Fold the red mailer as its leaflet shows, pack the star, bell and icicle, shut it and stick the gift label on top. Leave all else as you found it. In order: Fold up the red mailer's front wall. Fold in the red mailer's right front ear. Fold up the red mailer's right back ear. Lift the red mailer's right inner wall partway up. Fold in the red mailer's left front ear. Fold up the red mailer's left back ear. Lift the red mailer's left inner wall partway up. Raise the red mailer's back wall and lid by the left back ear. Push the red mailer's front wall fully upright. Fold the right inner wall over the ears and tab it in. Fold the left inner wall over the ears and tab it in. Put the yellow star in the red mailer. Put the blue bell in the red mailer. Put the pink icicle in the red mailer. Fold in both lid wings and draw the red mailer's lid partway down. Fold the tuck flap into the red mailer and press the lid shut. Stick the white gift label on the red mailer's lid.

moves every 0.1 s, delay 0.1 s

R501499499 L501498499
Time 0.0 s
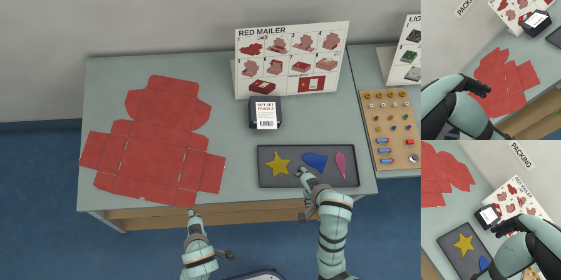C569 R568776313500600500476500597080t513490603i518589604m503590605e589788247 L490778283500600500524500403080t513510603i518411604m503410605e477790216

Re505501503
R500498499e513501506 L500499499
Re517501508
hold
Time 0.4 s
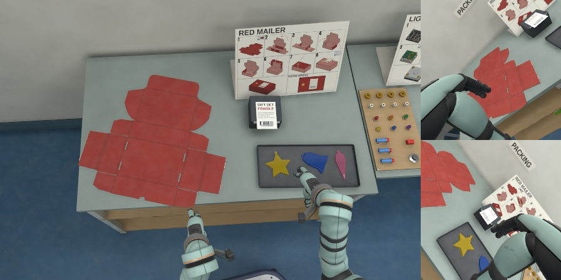C569 R568776313500600500476500597080t513490603i518589604m503590605e593788250 L490778283500600500524500403080t513510603i518411604m503410605e477790216

hold
hold
hold
B501504498
B504510495
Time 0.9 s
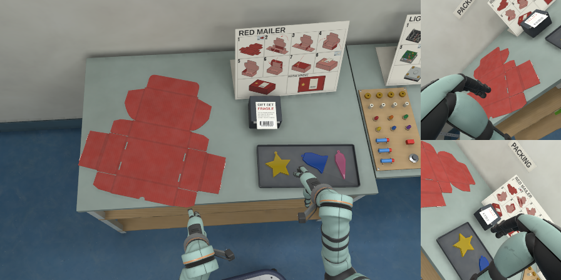C569 R568776313500600500476500597080t513490603i518589604m503590605e593788250 L490778283500600500524500403080t513510603i518411604m503410605e477790216

B507518490
B509526486
B512533483
B515540479
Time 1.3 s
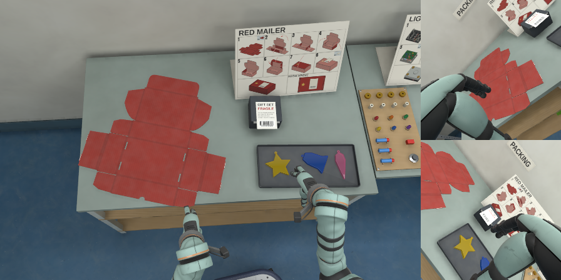C569 R564776314499600500479500598080t513490603i518589604m503590605e587788250 L486778285500600500521500402080t513510603i518411604m503410605e469790219

B517546476
B519551473
B521555470
B522559468
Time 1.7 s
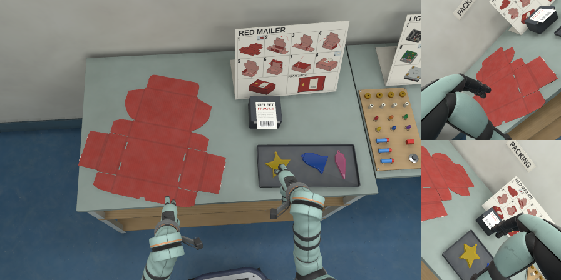C569 R550776315500600500486500599080t513490603i518589604m503590605e569788250 L470778293500600500514500401080t513510603i518411604m503410605e450790228

B523561467
B524563466
B525565466
B525565466
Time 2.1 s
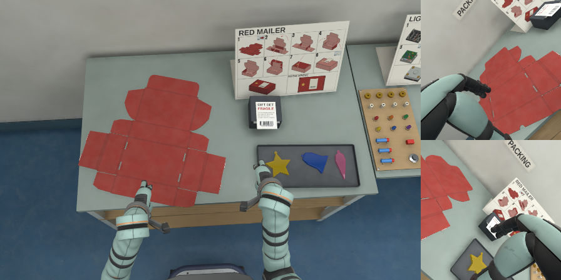C569 R531776320500600500497500600080t513490603i518589604m503590605e539788253 L449778306500600500502500400080t513510603i518411604m503410605e418790247

B525564466
B524561467
B522558468
B520555470
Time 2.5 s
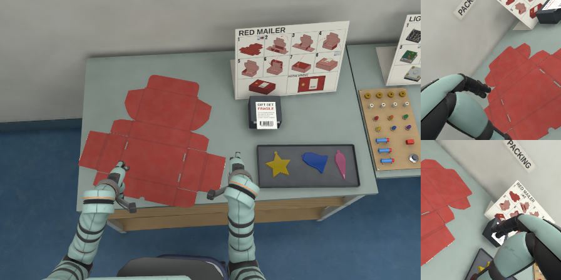C569 R515776325500600500507500600080t513490603i518589604m503590605e521788257 L432778320500600500493500400080t513510603i518411604m503410605e400790260

B519551473
R502499498 B517545476
B514539480
B512533483
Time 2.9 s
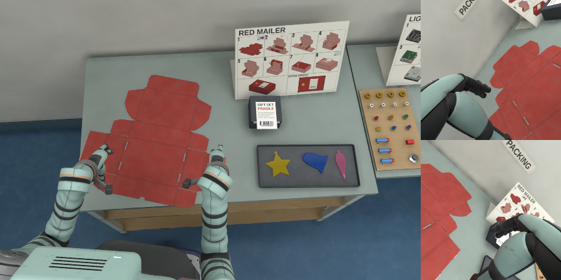C569 R501776331500600500515500599080t513490603i518589604m503590605e501788262 L418778333500600500485500401080t513510603i518411604m503410605e381790276

B510525486
B507517490
B503510495
hold
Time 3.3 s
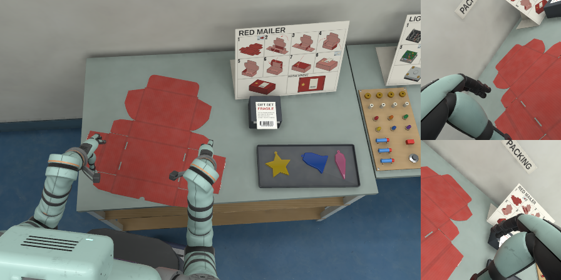C569 R494776335500600500519500598080t513490603i518589604m503590605e492788266 L412779340500600500480500402080t513510603i518411604m503410605e372790285

hold
hold
hold
hold
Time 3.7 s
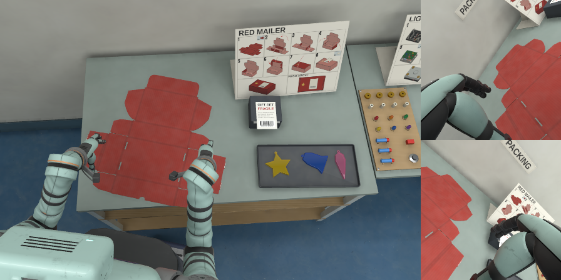C569 R495776334500600500520500598080t513490603i518589604m503590605e491788266 L412778340500600500480500402080t513510603i518411604m503410605e371790285

hold
hold
hold
L501498498
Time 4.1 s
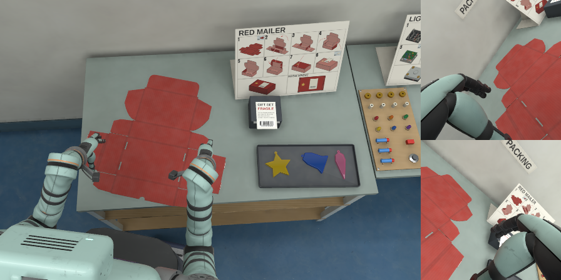C569 R494776335500600500520500598080t513490603i518589604m503590605e491788266 L411778340500600500480500402080t513510603i518411604m503410605e371790286

hold
R500500499 L500500499
R500506500e516507501 L499506500e487503508
R500514500e528515503 L499514500e489512509
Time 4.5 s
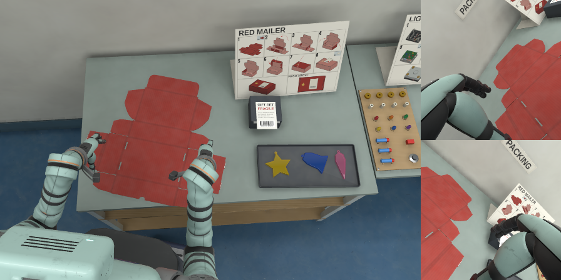C569 R494776335500600500520500598080t513490603i518589604m503590605e491788266 L412778340500600500480500402080t513510603i518411604m503410605e371790285

R500521499e531521503 L500521500e497522504
R501525499e534521501 L501525499e496524501
R501525499e531519501 L501525499e491522504
R500521499e524518504 L500521499499500500500e492520508
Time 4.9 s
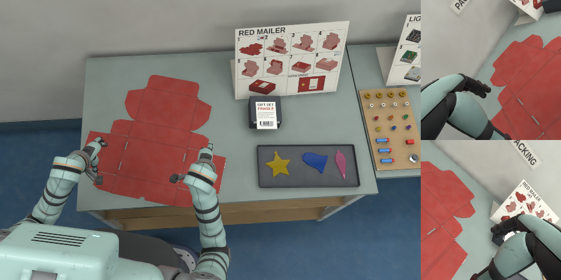C569 R494786335500600500520500598080t513490603i518589604m503590605e506796266 L412788340500600500480500402080t513510603i518411604m503410605e366798288

R499518499e522516506 L499519498e496520507
R499518499e520516506 L499518499e500522503
R500515499e509519507 L500515499501500500500e507524502
R500509498e493522511 L500509499e521526500
